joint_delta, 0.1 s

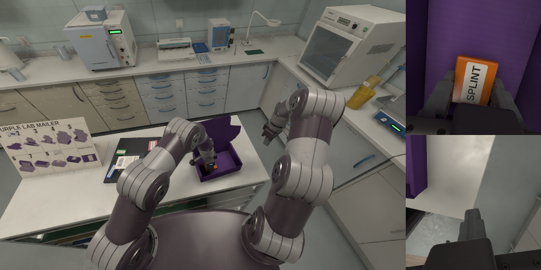R joints 24 33 16 89 0 42 -58, 465 -369 182, 1 0 -100, 56 -83 1, 0. L joints -32 53 23 78 15 20 -57, 441 -76 21, 4 -13 -99, -97 -24 -1, 55. Torso joints 847. Base. Camera 19 -7 818, 63 -4 -77, -7 -100 0

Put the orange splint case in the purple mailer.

R500501500499500501500500 L502499504499514498484517 B500500500
